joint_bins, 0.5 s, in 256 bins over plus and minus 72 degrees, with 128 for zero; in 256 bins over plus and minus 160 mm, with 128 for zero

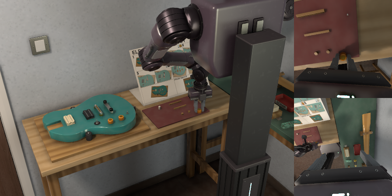R joints -12 120 15 124 -73 25 136, 378 -348 408, 0 0 -100, 0 -100 0, 110. L joints 45 4 -91 69 -67 -40 138, 343 -53 26, 0 0 -100, -17 -99 0, 24. Torso joints 923. Base. Camera -990 733 1045, 80 -30 -52, -37 -93 -3

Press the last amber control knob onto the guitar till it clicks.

128 128 128 128 128 128 128 255 130 132 130 137 121 128 134 0 128 128 128 128
